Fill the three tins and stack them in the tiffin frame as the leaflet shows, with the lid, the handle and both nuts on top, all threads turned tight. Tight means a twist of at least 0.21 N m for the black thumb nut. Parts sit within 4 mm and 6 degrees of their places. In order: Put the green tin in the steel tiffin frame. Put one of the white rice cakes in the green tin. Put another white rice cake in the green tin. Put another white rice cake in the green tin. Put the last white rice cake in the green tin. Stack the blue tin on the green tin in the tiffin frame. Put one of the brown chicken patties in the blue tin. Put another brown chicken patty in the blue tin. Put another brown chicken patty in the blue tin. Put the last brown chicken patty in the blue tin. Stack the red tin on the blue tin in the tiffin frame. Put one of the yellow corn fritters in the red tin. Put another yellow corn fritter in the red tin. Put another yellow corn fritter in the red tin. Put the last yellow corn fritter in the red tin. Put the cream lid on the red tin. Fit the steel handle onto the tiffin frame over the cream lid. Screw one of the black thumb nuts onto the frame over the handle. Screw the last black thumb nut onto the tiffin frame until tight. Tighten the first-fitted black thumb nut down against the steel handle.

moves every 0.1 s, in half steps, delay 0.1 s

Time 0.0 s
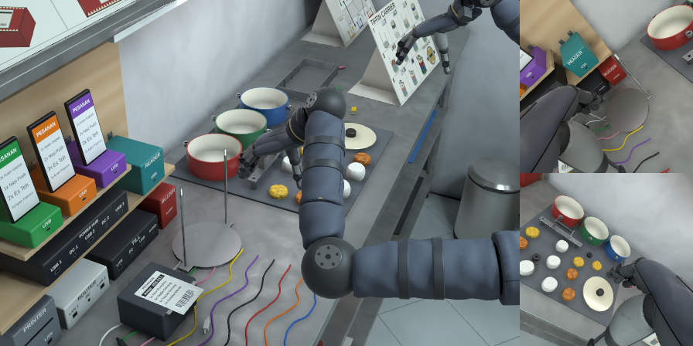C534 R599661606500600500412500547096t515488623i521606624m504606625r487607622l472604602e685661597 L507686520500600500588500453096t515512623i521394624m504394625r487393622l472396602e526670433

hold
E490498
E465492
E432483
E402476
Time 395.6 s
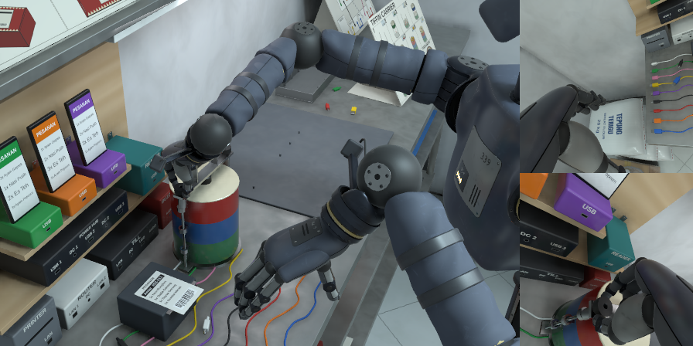C534 R459689514502599513439491579010t515529624i516565626m507545563r490543556l478542551e519628552 L506651401500600500600500507096t515512623i521394624m504394625r487393622l472396602e569646346

R500500500501500501500t507510497i501487496
R500500500501486499500t502503499i500496499
R500500500501466496500t500499500i500501500
R500498503499438493500t500498500i500502500e520484554
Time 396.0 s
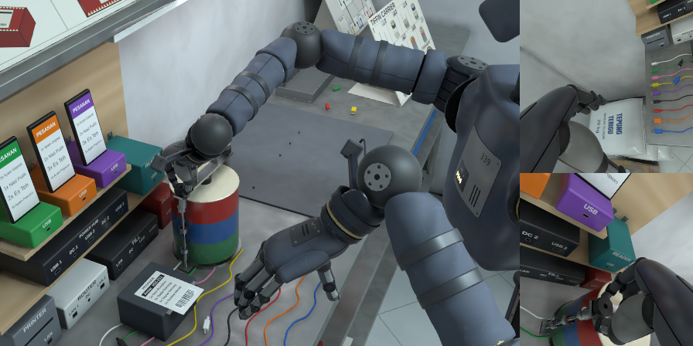C534 R459689514503599514433492574011t515529624i515566626m507545563r490543556l478542551e520627555 L506651400500600500600500507096t515512623i521394624m504394625r487393622l472396602e569646346

R500498503497412489500t500497500i501503500
R500500503497400486500t499496500i500504500
R501500501497398486500t500493500i500505499m500499505r500498504l500499501
R501500501497402486500t500495500m500498507r500499503l501498505e535506564
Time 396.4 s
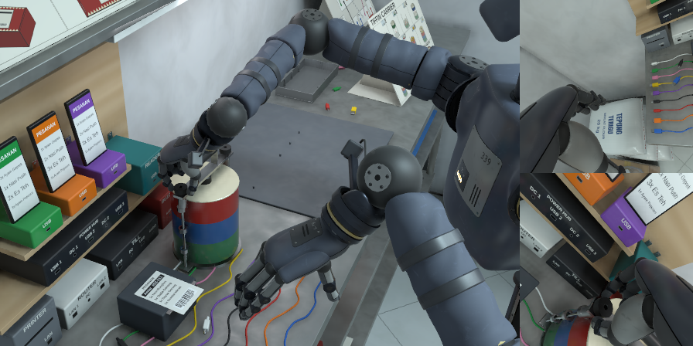C534 R459689514503599514401500517017t515525624i516570626m507545563r490543556l478542551e527626571 L507651400500600500600500507096t515512623i521394624m504394625r487393622l472396602e569646346

R500500500496406487500t501498500i500501499m500498507r500498507l500499504e530498547
R499498499496412487500m500500506r500500504l500499503
R497498500497416489500m500501504r500500504l500500502
R499500501496420490500m500501503r500500502
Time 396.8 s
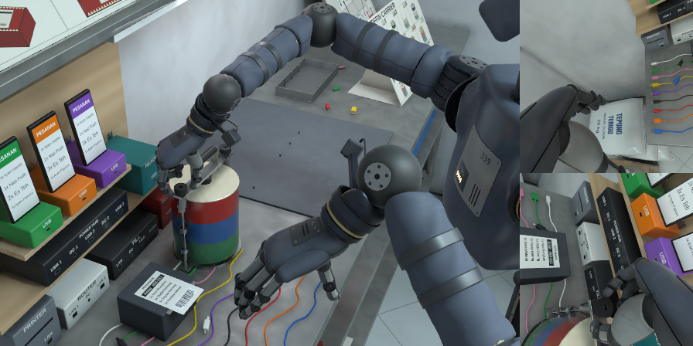C534 R459689514503599515414510450021t515521624i515572625m507543572r490541563l478540556e532628578 L506651400500600500600500507096t515512623i521394624m504394625r487393622l472396602e569646346

R499500501496422490500r500500502l500500502
R499500501497420489500e483542480
R500500500499428490500r500499501l500500502e476548470
R500500497499446493500r500499501l501500501
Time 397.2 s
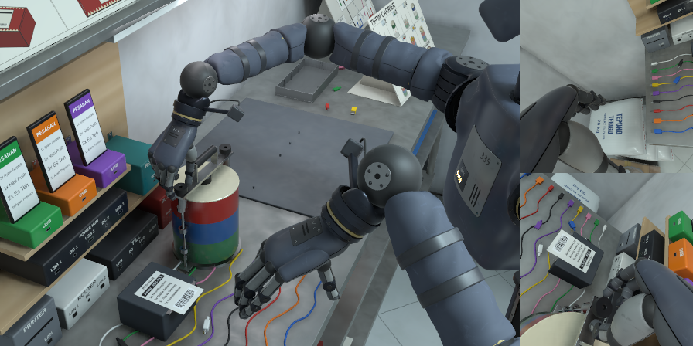C534 R459689514503599514457514411021t515522624i515572625m507543574r490541565l478540558e529637575 L506651401500600500600500507096t515512623i521394624m504394625r487393622l472396602e569647346

R500500500499468496500r500499501
R501500501500486497500l501499501
hold
hold
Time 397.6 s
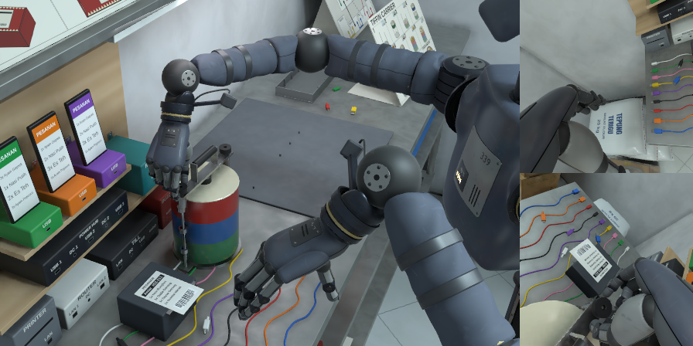C534 R459689514503599514477514404021t515522624i515572625m507543574r490540566l479539560e527639572 L506651400500600500600500507096t515512623i521394624m504394625r487393622l472396602e569646346

Rt500504500i500497500
hold
Rt500504500i500497500
Rt500503500i500497500
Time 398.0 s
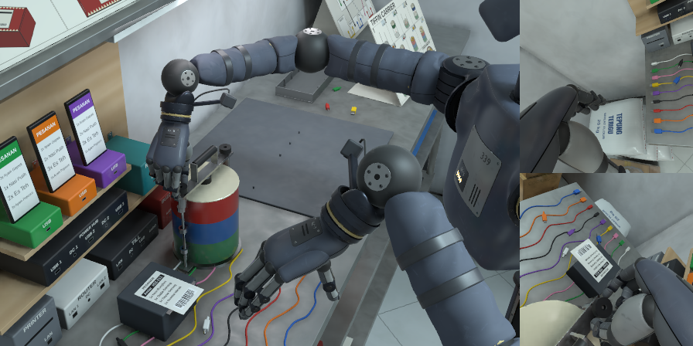C534 R459689514503599514477515404016t515525624i516570625m507543574r490540566l479539560e527639572 L506651400500600500600500507096t515512623i521394624m504394625r487393622l472396602e569646346

Rt499503500i499497500
Rt499498500i499497500
Rt500499500i500501500
Rt501505499i501495499r500500499l500500499
Rt501513497i502489497m500500497r500500497l500500497
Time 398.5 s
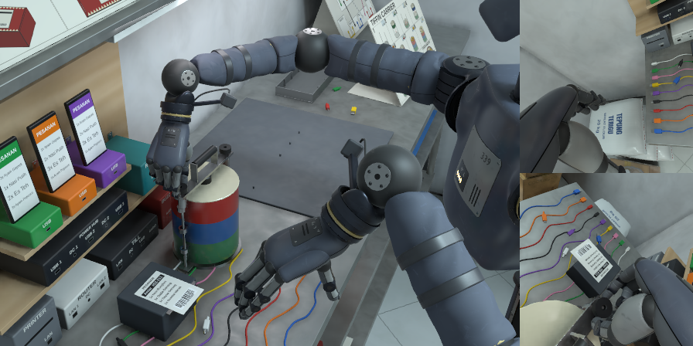C534 R459689514503599514477515404015t515526624i515567625m507543574r490540566l479539560e527639572 L506651400500600500600500507096t515512623i521394624m504394625r487393622l472396602e569646346

Rt501516496i502486496l501500497
R500500500499508501500m500500497r500500497
R500500500500524503500m500500497r500500497l501501497
R500500500503538506500t502514496m500500497r500500497
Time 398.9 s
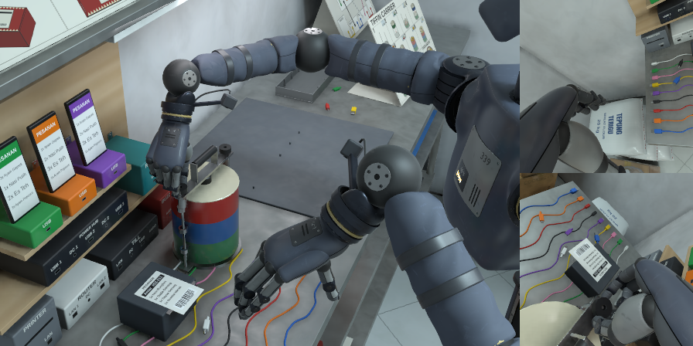C534 R459689514503599514469514406012t514528624i516566625m507544570r490540562l479539556e528639574 L506651401500600500600500507096t515512623i521394624m504394625r487393622l472396602e569646346

R500500500503550508500m500500497r500500497l500500498
R500500500501544507500t505512497i501490497m500500497r500500497l500500498e517478523
R501498499499522504500t505507499i500495499m500500497l500500498
Rt506506499i500496499m500500497r500501498l500501498
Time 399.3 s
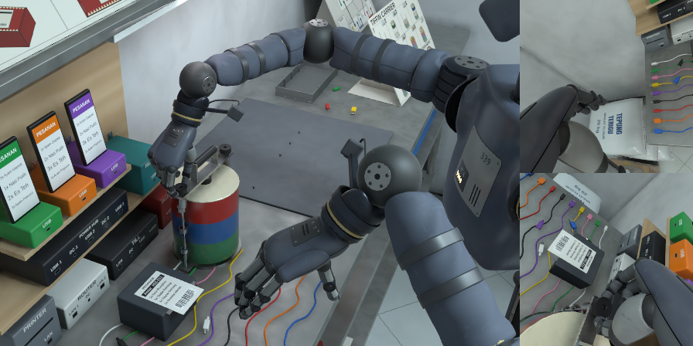C534 R459689514502599514444513418012t512528624i516565624m507544566r491540559l479540553e531635578 L506651401500600500600500507096t515512623i521394624m504394625r487393622l472396602e569647346

Rt506508499i500494499
R500500500t504509498m500501498l500501499
R500500500500508500500t503512497i501491498r499501499l500501499
R501500499501524501500t503513496i501490497
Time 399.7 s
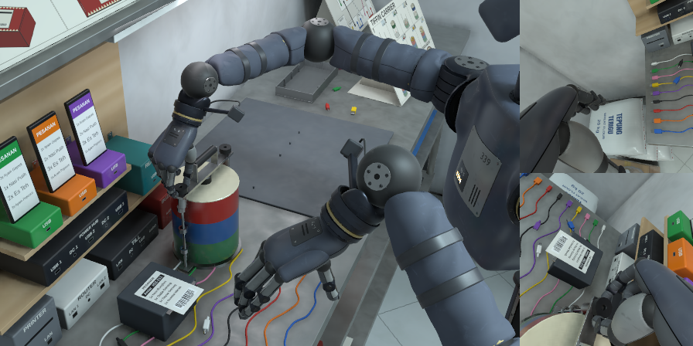C534 R459689514503599514442513420012t515528624i516565625m507544563r490541557l479541552e531635578 L506651401500600500600500507096t515512623i521394624m504394625r487393622l472396602e569646346

R501500499501540504500t503515496i501488496r499501499l500501499
R501500499501550507500r500502499
R500500500501544507500t506515496i501488497
Rt509515496
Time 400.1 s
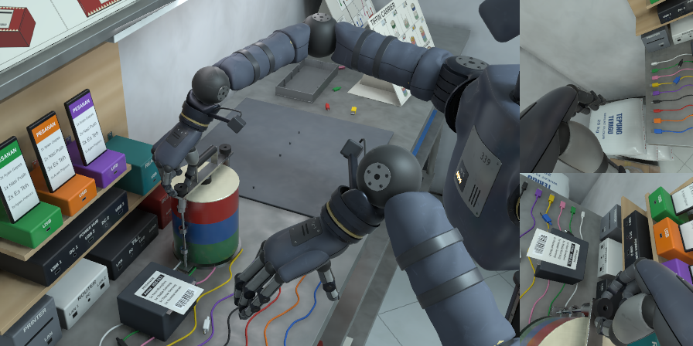C534 R459689514503599514419510442011t510529623i516564624m507545563r490543556l478542551e532633579 L506651400500600500600500507096t515512623i521394624m504394625r487393622l472396602e569647346

hold
R499500501500502500500
hold
Rt510516496
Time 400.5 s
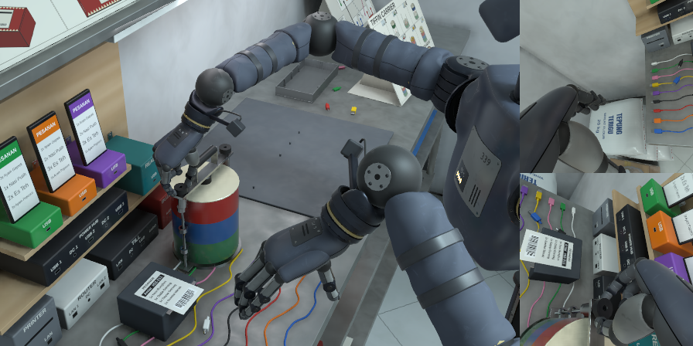C534 R459689514503599514418510444011t511528624i516564625m507545563r490543556l478542551e532632579 L506651400500600500600500507096t515512623i521394624m504394625r487393622l472396602e569646346

Rt505508499i500494499
R501500501t499500500i500499500
Rt500499500i500501500
Rt500497500i500502500
Rt501496500i500503500
R500500500i500503500
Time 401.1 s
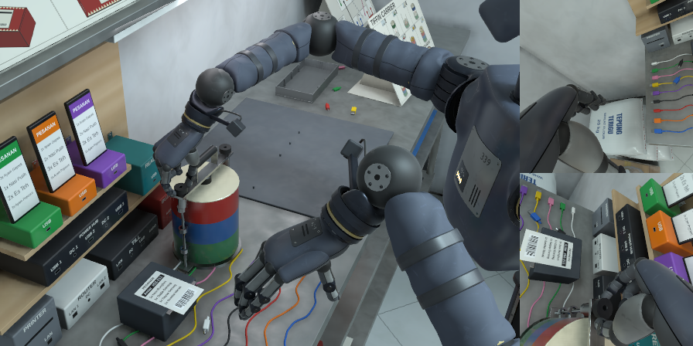C534 R459689514503599514418510444015t511526624i515567625m507545563r490543556l478542551e532632579 L506651400500600500600500507096t515512623i521394624m504394625r487393622l472396602e569647346

hold
Rt501498500i500502500m500499503r500499502l500499502
Rt503499500i500502500m500500506r500499504l500499503
Ri500502500m500500506r500497505l501498506
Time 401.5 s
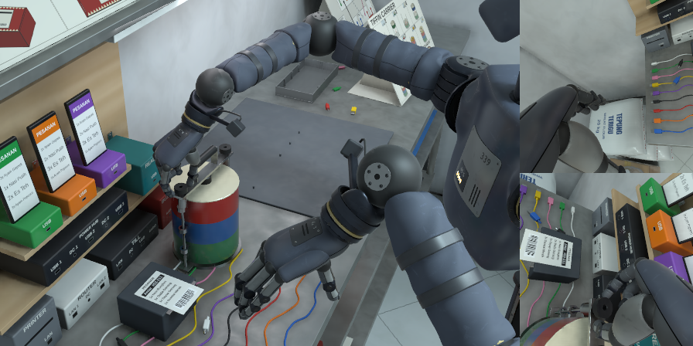C534 R459689514503599514418510444019t512523624i515570625m507544565r490542557l478541552e532632579 L506651401500600500600500507096t515512623i521394624m504394625r487393622l472396602e569646346

R500500500500492500500m499500506r500499506l500499504
R500500500500480497500t502499500m499499505l500500502
R500500500500478497500m500500502r500501503l500500502
R500498500m500500502r500500502
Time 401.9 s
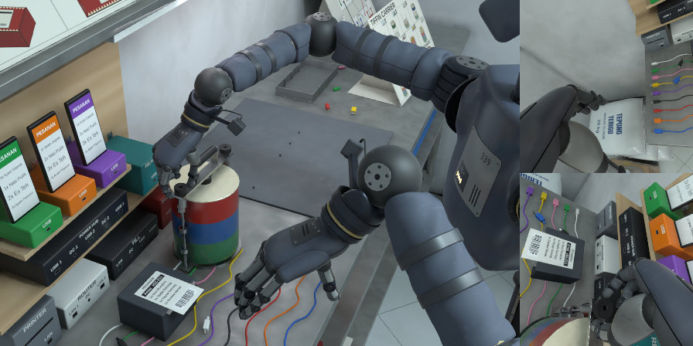C534 R459689514503599514423511437020t515522624i515571625m506543572r490541564l478540556e532633579 L506651401500600500600500507096t515512623i521394624m504394625r487393622l472396602e569646346

hold
Rm500500502r500499501l500500501
Rt500504500i500496500l501499502
Rr500500501
